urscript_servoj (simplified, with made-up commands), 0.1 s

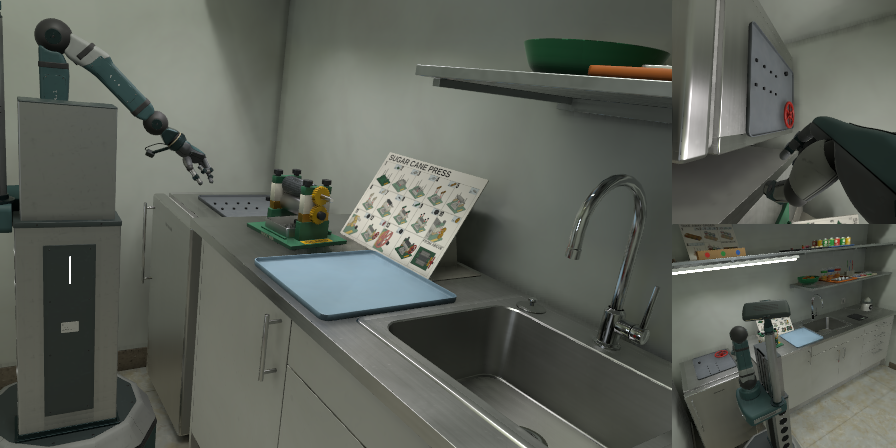R joints 96 -10 144 -5 -52, -2 -415 1003, -52 -33 -79, 54 -84 0, 22, tips 15 21 124, 15 73 125, 6 43 74. Torso joints 571. Base. Camera -1763 131 1371, 83 -50 -25, -49 -86 12
servoj([1.6800, -0.1793, 2.5129, -0.0813, -0.9131])
rq_move(197)
set_thumb([0.015, 0.021, 0.124])
set_index([0.015, 0.073, 0.125])
set_middle([0.006, 0.043, 0.074])
set_torso([0.571])
set_base([0.000, 0.000, 0.0000])

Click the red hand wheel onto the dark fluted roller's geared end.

set_index([0.015, 0.073, 0.126])
set_base([0.046, 0.000, 0.0002])
